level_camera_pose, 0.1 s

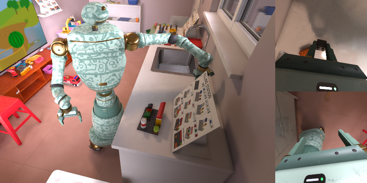R -443 861 694, 0 100 0, -98 0 -22, 110. L 477 716 966, 1 100 0, -97 1 -24, 31. Base. Camera 1196, 1 64 77, 100 -1 0
R389715424500600500402500478110 L619679491501600500403501476031 B500500500

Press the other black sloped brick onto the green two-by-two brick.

L606672492500600499400500491000
